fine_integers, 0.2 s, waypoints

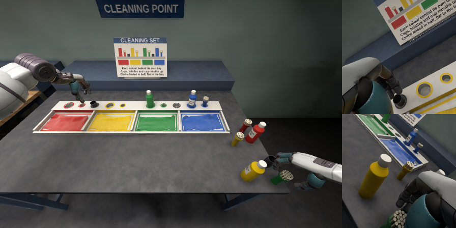R 372 -483 96, 0 -1 -100, 90 43 0, 61, tips 22 17 153, 30 98 155, 5 98 155. L 767 496 204, 0 0 -100, -100 -8 0, 56, tips 21 -20 153, 30 -96 154, 5 -96 155. Base. Head 0 46. Camera 201 0 635, 70 0 -72, 0 -100 0
37154,-48259,9590,16693,26534,-89,6078,2177,1709,15341,2994,9834,15451,548,9820,15479,76725,49617,20400,23088,-21304,15,5567,2108,-2020,15295,3019,-9610,15448,536,-9646,15478,0,0,0,-8,7986

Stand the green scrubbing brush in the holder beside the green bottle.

37134,-48230,9620,16647,26699,-34,3971,2134,2901,15342,2992,8625,15454,550,8560,15479,76725,49527,20350,23177,-21204,19,5594,2120,-1929,15301,3015,-9616,15444,539,-9599,15445,14,-45,1,9,7986
